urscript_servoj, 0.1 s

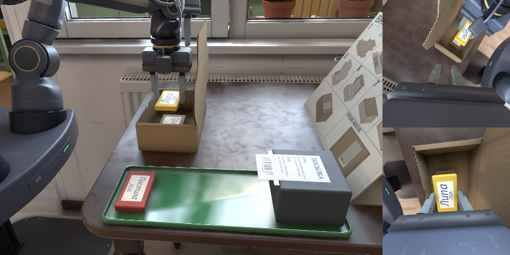R joints -34 50 8 70 -22 75 -41, 474 88 93, -1 0 -100, 100 -1 -1, 53. L joints 12 16 3 82 5 78 -70, 481 266 188, 9 -42 -90, -87 -47 13, 27. Torso joints 349. Base. Camera 631 -631 410, -13 87 -48, 99 13 -3
servoj([-0.5929, 0.8789, 0.1398, 1.2282, -0.3850, 1.3003, -0.7129]) # right
rq_move(132) # right
servoj([0.2045, 0.2871, 0.0610, 1.4253, 0.0792, 1.3558, -1.2264]) # left
rq_move(193) # left
set_torso([0.349])
set_base([0.000, 0.000, 0.0000])

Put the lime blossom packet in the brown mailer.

servoj([-0.5767, 0.9176, 0.1297, 1.2893, -0.3997, 1.1952, -0.6986]) # right
rq_move(149) # right
set_base([0.000, 0.000, 0.0001])
